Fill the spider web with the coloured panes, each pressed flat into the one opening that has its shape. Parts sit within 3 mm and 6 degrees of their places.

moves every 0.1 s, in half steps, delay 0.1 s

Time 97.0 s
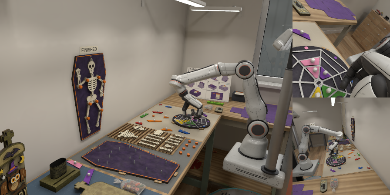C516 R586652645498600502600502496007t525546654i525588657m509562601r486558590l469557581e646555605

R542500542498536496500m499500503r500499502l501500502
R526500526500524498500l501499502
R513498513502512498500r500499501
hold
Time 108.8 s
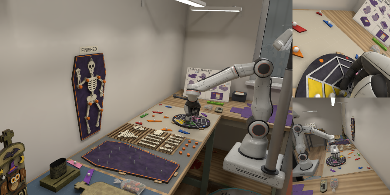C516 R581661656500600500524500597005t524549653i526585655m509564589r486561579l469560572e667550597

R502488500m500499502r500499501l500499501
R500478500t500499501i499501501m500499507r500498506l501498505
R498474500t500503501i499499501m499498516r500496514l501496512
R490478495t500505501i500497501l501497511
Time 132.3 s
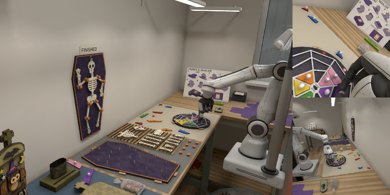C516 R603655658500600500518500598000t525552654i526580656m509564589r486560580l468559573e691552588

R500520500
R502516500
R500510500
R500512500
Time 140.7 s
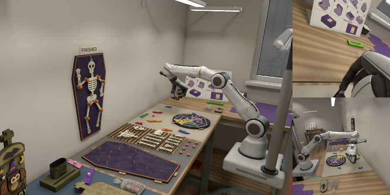C516 R572643727499600502589500546000t524552654i526581656m509564589r485560580l469559573e624580638

R568502452496570496500
R566502452496570496500
R562504452496570498500
R556506455496568498500
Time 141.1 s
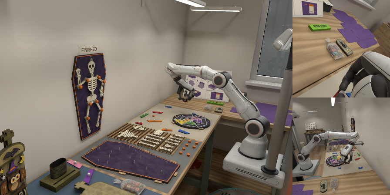C516 R585643717500600502600500496000t524552654i526581656m509564589r485560580l469559573e626579640

R554508457496568498500
R548520458496570498500t501504498i501496498r500501499
R544526458496570498500
R539520460496570498500
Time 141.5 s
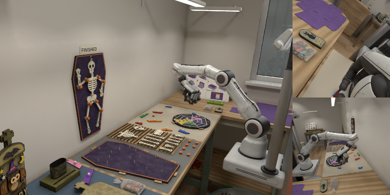C516 R595646709501600502585501448000t524552654i526581656m509564589r486561580l469559573e631577642

R533506463496570500500
R523488466496568500500
R515476469498568500500
R506482473498564500500
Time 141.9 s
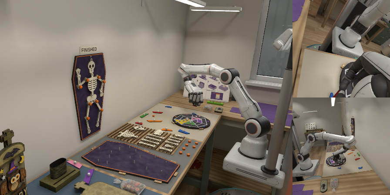C516 R601645702502600501548500412000t524552654i526581656m509564589r486561579l469559573e638574644

R502494478498558502500
R498500482498542502500
R499498488498526502500
hold
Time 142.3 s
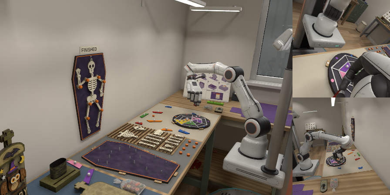C516 R601644697502600500513500401000t524552654i526581656m509564589r486561579l469559573e644570642

R502498498500504502500
hold
hold
hold
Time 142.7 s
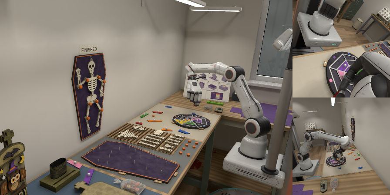C516 R601644697501600500509500400000t524552654i526581656m509564589r486561579l469559573e645569642

hold
B499504500
B497516500
B495531500
B492545500
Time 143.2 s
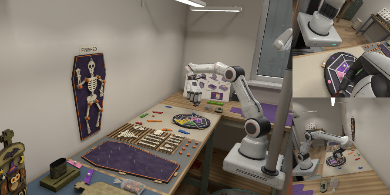C516 R599644694501600500509499400000t524552654i526581656m509564589r486561579l469559573e645569640

B491551500
B491551500
B492544500
B494533500
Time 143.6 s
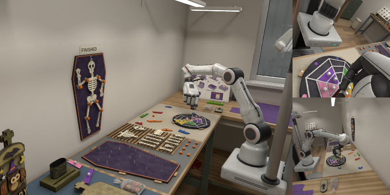C516 R590644673501600500509500400000t524552654i526581656m509564589r486561579l469559573e636569620

R502498502 B497518500
hold
hold
hold
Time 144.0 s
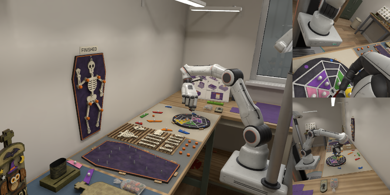C516 R587644667501600500509500400000t524552654i526581656m509564589r486561579l469559573e632569611

hold
hold
R502504498
R500510498
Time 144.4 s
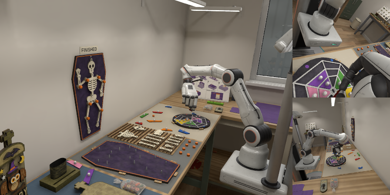C516 R588644667501600500509500400000t524552654i526581656m509564589r486561579l469559573e632570612

R500520498
R500528498
R500532498
R500530500
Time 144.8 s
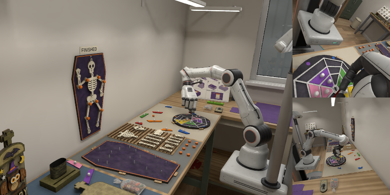C516 R587649667501600500509500400000t524552654i526581656m509564589r486561579l469559573e632570612

R500522498
R500514498
hold
hold
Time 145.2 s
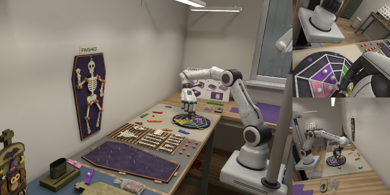C516 R587654667501600500509500400000t524552654i526581656m509564589r486561579l469559573e631571613

Rt501504499
hold
hold
hold
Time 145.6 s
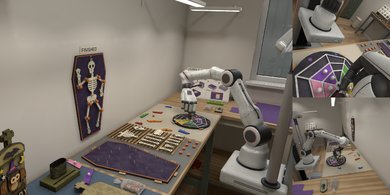C516 R587654667501600500509500400000t525552654i526581656m509564589r486561579l469559573e631571613

R502500500
hold
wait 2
R500506498500498500500
R500514498500496500500
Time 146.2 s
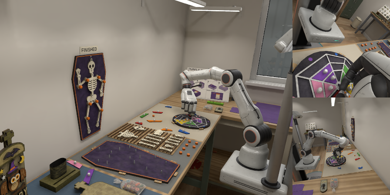C516 R587654667501600500509500400000t525552654i526581656m509564589r486561579l469559573e631571613

R500520500
R502516500
R502512498
R502510498
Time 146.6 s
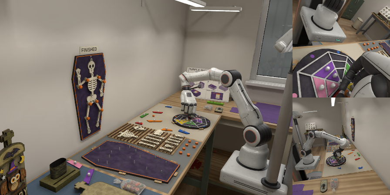C516 R587658667501600500511500401000t525552654i526581656m509564589r486561579l469559573e631572614

R502512498
R502512500
R502508500
hold
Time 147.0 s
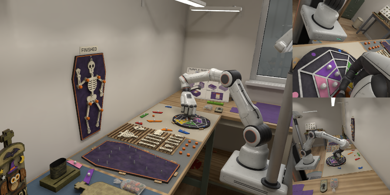C516 R587660667501600500511500401000t525552654i526581656m509564589r486561579l469559573e630572614

hold
R502502498t501502500i500498499
R502498498t500500501i500499500
Rt500499500i500501500
R502498500t500498500i500502500
Rt500497500i500502500
Rt500497500i500503500
